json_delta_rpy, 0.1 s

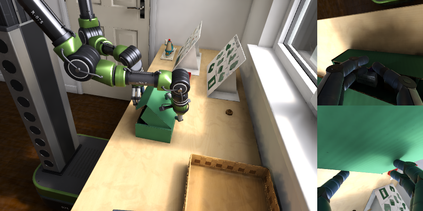R 585 -16 112, -26 67 -69, -50 52 69, 82, tips 0 -49 146, 12 52 146, -12 47 147. L 425 -11 95, 16 -37 -92, 18 92 -34, 7, tips 0 13 146, 12 -11 146, -12 -12 147. Base. Camera 650 -796 698, -14 79 -60, 98 21 5

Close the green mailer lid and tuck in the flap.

{"right": {"position": {"x": -1.2, "y": 1.0, "z": -1.5}, "rotation": {"roll": -2.1, "pitch": -1.7, "yaw": 0.9}, "grip": 0.61, "index": {"index_x": 0.0, "index_y": 1.7, "index_z": 0.1}, "middle": {"middle_x": 0.0, "middle_y": 1.7, "middle_z": 0.0}}, "left": {"position": {"x": 0.3, "y": -0.4, "z": 0.0}, "rotation": {"roll": -0.1, "pitch": 0.6, "yaw": 0.2}}}
